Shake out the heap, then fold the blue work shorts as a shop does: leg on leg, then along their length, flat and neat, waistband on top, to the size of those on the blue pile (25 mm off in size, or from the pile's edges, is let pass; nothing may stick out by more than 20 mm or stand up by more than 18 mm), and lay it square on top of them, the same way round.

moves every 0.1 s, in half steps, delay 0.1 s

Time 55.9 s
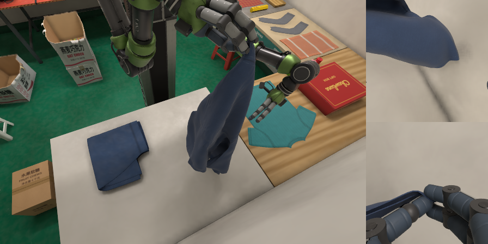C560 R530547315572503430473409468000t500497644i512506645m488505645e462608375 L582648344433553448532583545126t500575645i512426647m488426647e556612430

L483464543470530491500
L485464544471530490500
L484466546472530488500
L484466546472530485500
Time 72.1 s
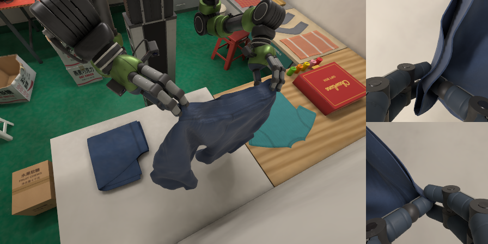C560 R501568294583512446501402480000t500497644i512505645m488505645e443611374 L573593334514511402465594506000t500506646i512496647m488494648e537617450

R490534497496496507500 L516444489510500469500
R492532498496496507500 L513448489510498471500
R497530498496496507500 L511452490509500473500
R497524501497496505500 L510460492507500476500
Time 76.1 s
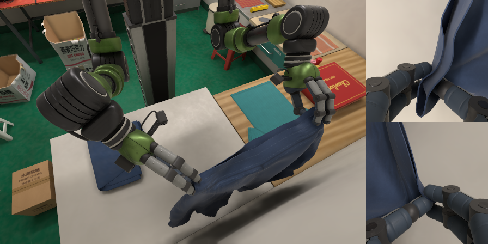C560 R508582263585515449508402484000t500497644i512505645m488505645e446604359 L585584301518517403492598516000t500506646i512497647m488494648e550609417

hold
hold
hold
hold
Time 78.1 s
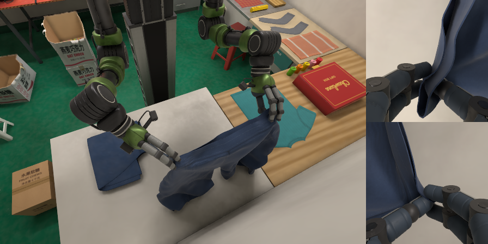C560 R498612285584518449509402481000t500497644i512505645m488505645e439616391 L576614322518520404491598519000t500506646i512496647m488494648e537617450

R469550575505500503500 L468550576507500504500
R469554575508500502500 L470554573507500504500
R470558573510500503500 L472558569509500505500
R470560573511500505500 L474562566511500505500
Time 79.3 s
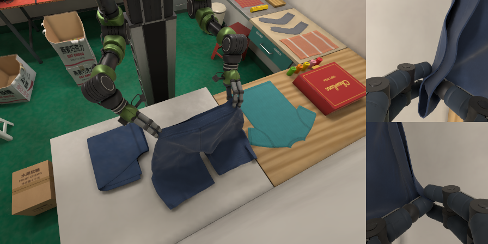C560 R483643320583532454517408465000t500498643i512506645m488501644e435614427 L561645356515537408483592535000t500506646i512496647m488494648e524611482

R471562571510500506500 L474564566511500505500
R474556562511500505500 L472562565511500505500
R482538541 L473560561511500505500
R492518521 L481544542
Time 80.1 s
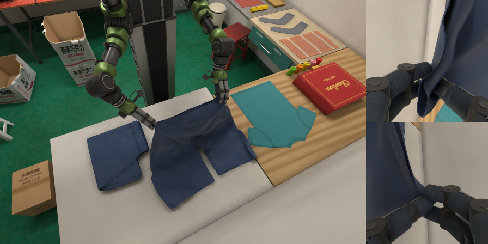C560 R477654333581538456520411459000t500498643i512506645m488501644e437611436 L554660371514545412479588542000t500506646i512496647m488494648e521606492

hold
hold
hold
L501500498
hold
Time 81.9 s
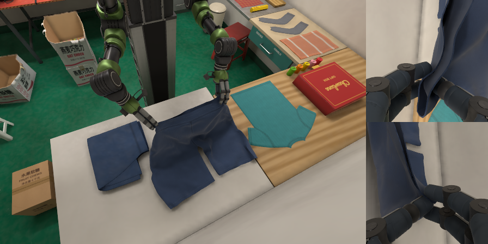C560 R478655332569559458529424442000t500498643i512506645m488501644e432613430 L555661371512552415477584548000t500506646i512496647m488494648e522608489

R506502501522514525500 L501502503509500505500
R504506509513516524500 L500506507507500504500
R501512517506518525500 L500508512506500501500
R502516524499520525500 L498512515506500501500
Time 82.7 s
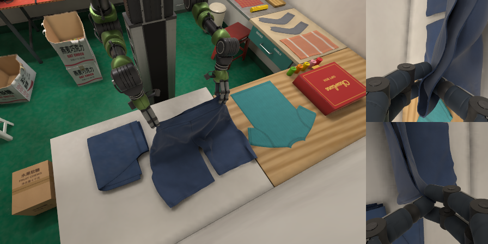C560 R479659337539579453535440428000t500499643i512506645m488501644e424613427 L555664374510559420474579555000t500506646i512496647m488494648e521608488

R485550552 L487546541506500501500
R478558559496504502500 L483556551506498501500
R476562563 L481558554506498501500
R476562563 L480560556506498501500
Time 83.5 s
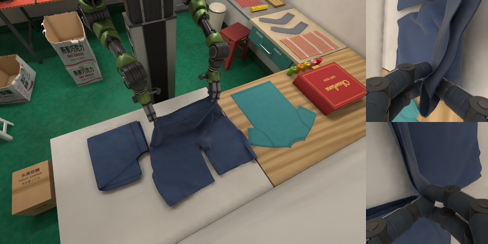C560 R472678355533579448534439429000t500499643i512506645m488501644e410605440 L549682389509564424472575560000t500506646i512496647m488494648e517604496

R476566558 L481558554509498501500
R475566557 L479558553511498502500
R476566555 L479558553511498502500
R477566554501498498500 L480558551511498502500
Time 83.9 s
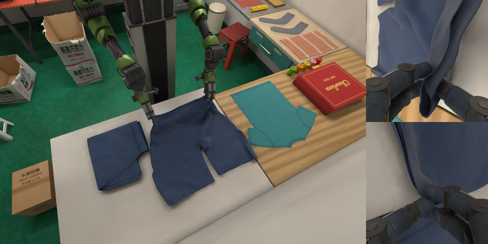C560 R468689364533579448534439429000t500499643i512506645m488501644e404602443 L546692398509568428470571563000t500506646i512496647m488494648e517602499

R477566554 L483558551511498502500
R477566549 L484556546511498502500
R481562542 L485554540508498502500
R484556535 L488548530508498502500
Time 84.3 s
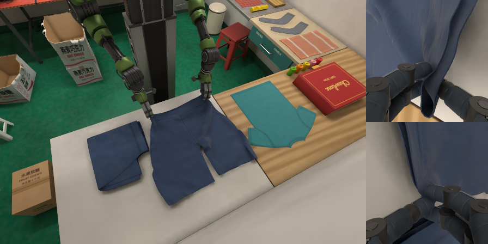C560 R464701373534579448534439429000t500499643i512506645m488501644e399601441 L542702406509572432468567567000t500506646i512496647m488494648e519602500

R486550527 L491542523
R489540519 L494534517505500503500
R494530513 L496526514
R498516508 L497516510
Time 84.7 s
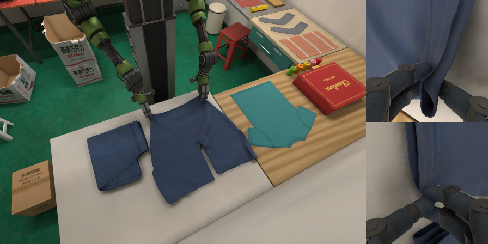C560 R462709377534579449534439429000t500499643i512506645m488501644e397601438 L541709410509574434467565569000t500506646i512496647m488494648e519602499

hold
L499502502
R500500500
hold
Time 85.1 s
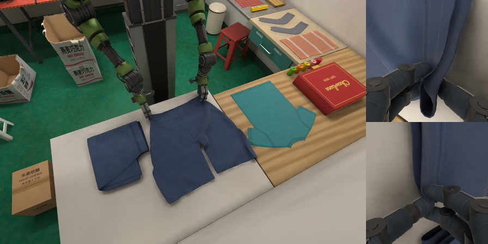C560 R461710378534579449534439429000t500499643i512506645m488501644e397601437 L540710411508575434467564569000t500506646i512496647m488494648e519603498

hold
hold
hold
L501500498
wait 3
Rt500521486i500481490m500486492
Rt500507495i500492496m500497497
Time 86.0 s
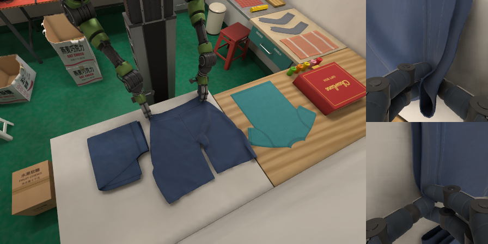C560 R461710378534579449534439429000t500499643i512506645m488501644e397601437 L541710411508575434467564569000t500506646i512496647m488494648e519603498

R500502500t500490501i500505500m500510501
Rt500484503i500510501m500514502
Rt500482504i500512502
Rm500508502
Rt500496500i500503500
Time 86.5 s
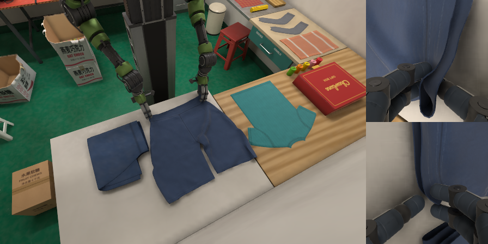C560 R461711378534579449534439429014t500484645i512515646m488514646e397602437 L541710411508575434467564569000t500506646i512496647m488494648e519603498

hold
R500498504t500501500i500499500
R497496510
R491494518
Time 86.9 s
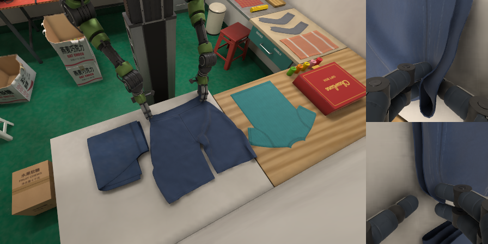C560 R461710378534579449534439429017t500482645i512517647m488515646e396601437 L541710411508575434467564569000t500506646i512496647m488494648e519603498

R487494529
R484486535
R484472535
R488452523
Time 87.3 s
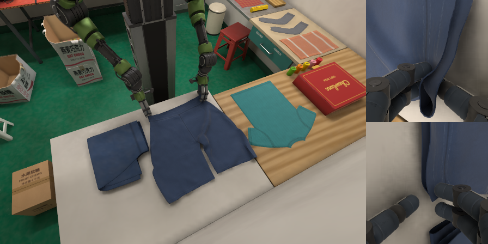C560 R459709383534579449534439429016t500483646i512516647m488515646e386598428 L541710411508575434467564569000t500506646i512496647m488494648e519603498

R495434511
R505434499499502497500t500498500i500501500m500502500
R519448488500508496500
R533462480501514494500t500496500i500504500m500505500
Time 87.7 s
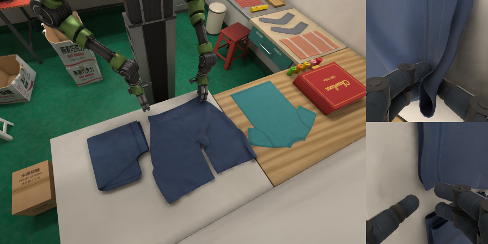C560 R458699385534579449534439429017t500482646i512517647m488516646e379594426 L540710411508575434467564569000t500506646i512496647m488494648e519603498

R551466470502522489500
R563460461501530487500t500493500i500507500m500507500
R569454456502534485500
R572448450506538483500t500493500i500507500m500507500
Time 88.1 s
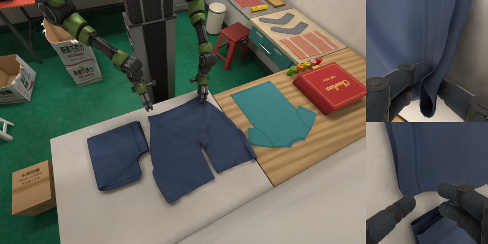C560 R466693380532577445520438424028t500477646i512522647m488522646e384597427 L540710411508575434467564569000t500506646i512496647m488494648e519603498

R573444449507538481500t500494500i500506500m500506500
R572440448507538481500t500493500i500507500m500507500
R569436448507538481500t500494500i500507500m500507500
R564432448507538481500t500494500i500507500m500507500
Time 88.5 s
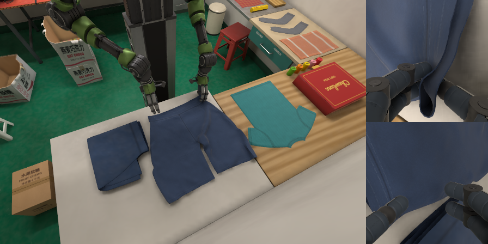C560 R478683372527576441496440420043t500469646i512529647m488529646e392602428 L541710411508575434467564569000t500506646i512496647m488494648e519603498

R563430447508538479500t500493500i500507500m500507500
R560426448508536479500t500493500i500507500m500507500
R556424450509536477500t500492500i500508500m500508500
R555420449509536477500t500494500i500507500
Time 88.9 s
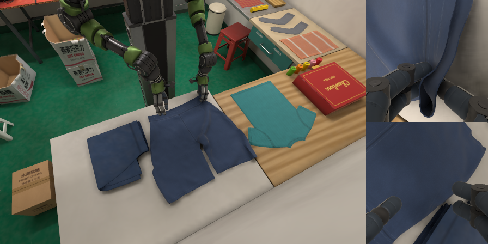C560 R489671363523576440472446421058t500461646i512537647m488537647e400606427 L541710411508575434467564569000t500506646i512496647m488494648e519603498

R552418450511536478500t500492500i500508500m500508500
R547414449511536478500i500507500m500507500
R544412452512534477500t500491500i500509500m500509500
R538408453512534477500
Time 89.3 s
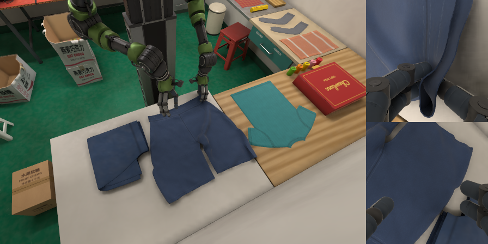C560 R497657355520577440449456426075t500453646i512546647m488545647e408610425 L541710411508575434467564569000t500506646i512496647m488494648e519603498

R537404455513532475500t500490500i500510500m500510500
R531400456513532475500t500494500i500507500m500507500
R529396457514532473500t500490500i500510500m500511500
R525394459514532473500m500507500
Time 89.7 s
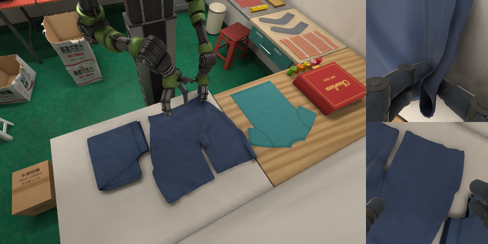C560 R504641347520579442430470435094t500444646i512555647m488555647e417613421 L541710411508575434467564569000t500506646i512496647m488494648e519603498

R520392463514530473500t500489500i500511500m500511500
R515394467513528475500t500493500i500507500m500507500
R510400471512524477500t500490500i500510500m500510500
R505414477511520478500
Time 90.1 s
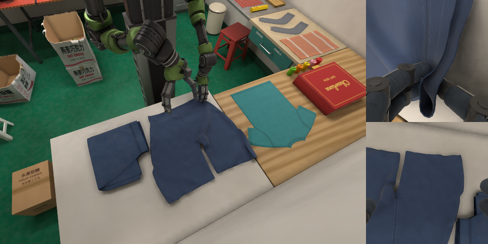C560 R507623341522581445417487446116t500433646i512566647m488566647e426615414 L541710411508575434467564569000t500506646i512496647m488494648e519603498

R502430485508516484500t500493500i500506500m500506500
R499452490505512489500
R500474496
hold
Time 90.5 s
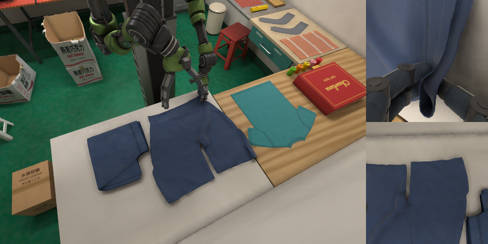C560 R508612338525581447411497454126t500425646i512574647m488574647e430616411 L541710411508575434467564569000t500506646i512496647m488494648e519603498

hold
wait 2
L498500499 B500500501
L498500496500502500500 B499501503
L495500492 B499501506
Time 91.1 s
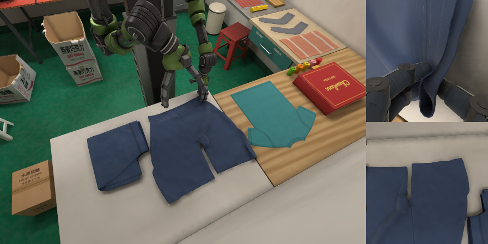C560 R508612338525581447411497454126t500424646i512574647m488574647e431616410 L541710411508575434467564569000t500506646i512496647m488494648e520603499

L493500489500504500500 B498502509
L490500485500506500500 B498502511
L489500479500506500500 B497503513
L488498477500508500500 B497503515
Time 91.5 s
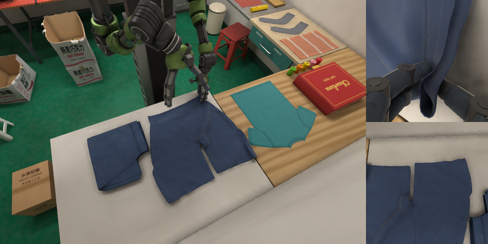C560 R511612340527581448412497452126t500424646i512574647m488574647e432616410 L541711411509575434467564569000t500506646i512496647m488494648e522604501

L486498473500508500500 B497504517
L483500471500510500500 B497504519
L480500467500510500500 B496504520
L480500464500510500500 B496504522
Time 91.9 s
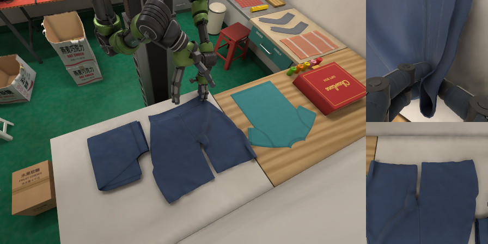C560 R518612344529581449415497447126t500424646i512574647m488574647e435616410 L541710412509575434466564569000t500506646i512496647m488494648e526606503

L480500464500510500500 B496505523
L479498461500512500500 B496505524
L479498461502512501500 B495505524
L478498459500514500500 B495505524
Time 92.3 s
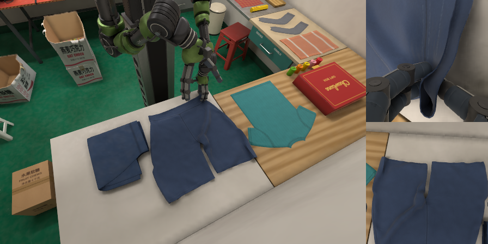C560 R525612349532581451419497442126t500424646i512574647m488574647e438616410 L541711412509575434466564569000t500506646i512496647m488494648e529608506

L477500458500512500500 B495505524
L476500459500512500500 B495505524
L477500460500512500500 B495505524
R497498501501500498500 L479498461500512500500 B496505524
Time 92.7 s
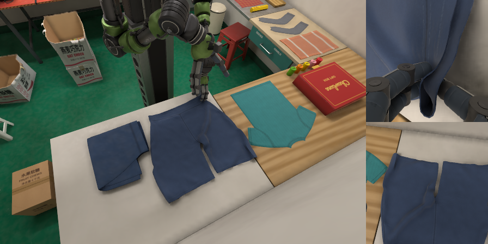C560 R533612355536581454423497436126t500424646i512574647m488574647e442616410 L541711412509575434466564569000t500506646i512496647m488494648e530610508

L480498464500512500500 B496505523
L480500464500512500500 B496505521
L480500467500510500500 B496504519
R499500502 L483500471500510500500 B497503518
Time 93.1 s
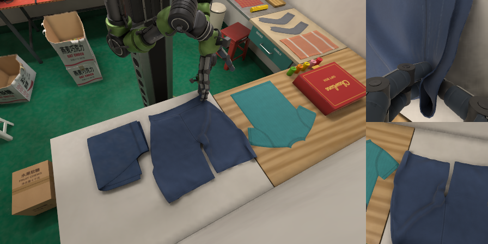C560 R540612362539581456427498431126t500424646i512574647m488574647e445616410 L541711412509575434467564569000t500506646i512496647m488494648e530612509

L484498472500508500500 B497503517
L487498476502508501500 B497503514
L487498478502506501500 B497503512
L490498482500506500500 B498502510
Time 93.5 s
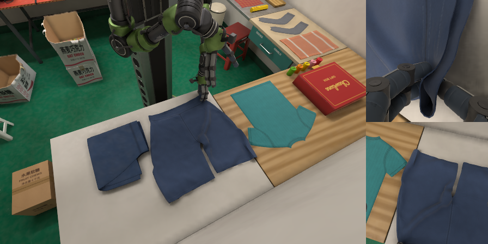C560 R544612366541581458430498428126t500424646i512574647m488574647e447616410 L541711412509575434467564569000t500506646i512496647m488494648e530613509

L491500488 B499502508
B499501505
L496500495
hold
